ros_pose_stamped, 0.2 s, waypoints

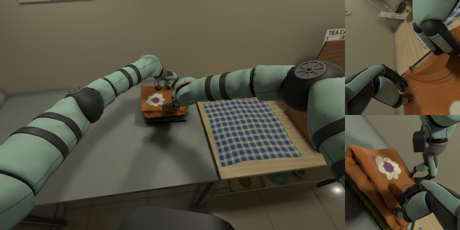R 567 62 87, 0 -1 -100, 94 35 -1, 8, tips 13 29 104, 18 50 105, 4 49 105. L 696 106 88, 19 9 -98, -60 80 -5, 15, tips 13 -26 105, 18 -55 105, 4 -53 105. Base. Head 8 46. Camera 123 12 595, 61 10 -78, 14 -99 -1
right_pose: {position: {x: 0.5673, y: 0.0623, z: 0.0869}, orientation: {x: -0.571, y: -0.821, z: 0.003, w: 0.000}}
right_gripper: {position: 0.0077}
right_thumb: {thumb_x: 0.0131, thumb_y: 0.0292, thumb_z: 0.1039}
right_index: {index_x: 0.0178, index_y: 0.0497, index_z: 0.1053}
right_middle: {middle_x: 0.0035, middle_y: 0.0493, middle_z: 0.1048}
left_pose: {position: {x: 0.6961, y: 0.1055, z: 0.0877}, orientation: {x: -0.315, y: 0.943, z: 0.011, w: 0.107}}
left_gripper: {position: 0.0154}
left_thumb: {thumb_x: 0.0134, thumb_y: -0.0260, thumb_z: 0.1048}
left_index: {index_x: 0.0177, index_y: -0.0553, index_z: 0.1054}
left_middle: {middle_x: 0.0037, middle_y: -0.0527, middle_z: 0.1054}
base: {forward: 0.0000, left: 0.0000, turn_left: 0.000}
head: {pan: 0.139, tilt: 0.803}

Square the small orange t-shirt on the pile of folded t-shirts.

right_pose: {position: {x: 0.5668, y: 0.0627, z: 0.0972}, orientation: {x: -0.571, y: -0.821, z: 0.004, w: 0.000}}
right_gripper: {position: 0.0168}
right_thumb: {thumb_x: 0.0131, thumb_y: 0.0262, thumb_z: 0.1039}
right_index: {index_x: 0.0178, index_y: 0.0536, index_z: 0.1053}
right_middle: {middle_x: 0.0035, middle_y: 0.0533, middle_z: 0.1048}
left_pose: {position: {x: 0.6954, y: 0.1065, z: 0.0974}, orientation: {x: -0.315, y: 0.943, z: 0.010, w: 0.107}}
left_gripper: {position: 0.0211}
left_thumb: {thumb_x: 0.0134, thumb_y: -0.0230, thumb_z: 0.1048}
left_index: {index_x: 0.0177, index_y: -0.0573, index_z: 0.1054}
left_middle: {middle_x: 0.0037, middle_y: -0.0553, middle_z: 0.1054}
base: {forward: 0.0002, left: 0.0001, turn_left: 0.000}
head: {pan: 0.138, tilt: 0.803}
